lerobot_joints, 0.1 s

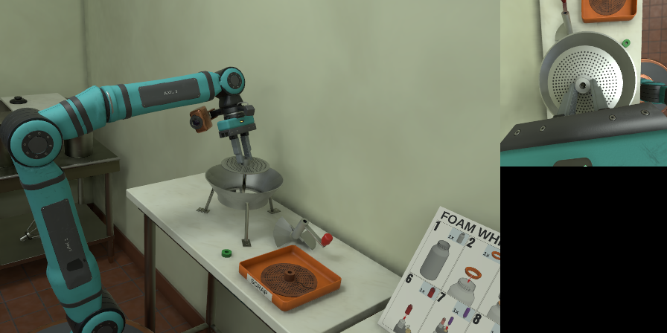R joints -18 -17 102 -23 90 -103, 499 49 208, 20 -34 -92, -87 -50 0, 25. Camera 67 -1234 725, 31 88 -37, 95 -30 7
{"j1.pos": -17.6, "j2.pos": -17.0, "j3.pos": 102.0, "j4.pos": -22.5, "j5.pos": 89.6, "j6.pos": -103.3, "grip.pos": 23}

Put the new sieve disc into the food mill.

{"j1.pos": -17.7, "j2.pos": -17.1, "j3.pos": 102.5, "j4.pos": -22.6, "j5.pos": 89.2, "j6.pos": -103.0, "grip.pos": 12}
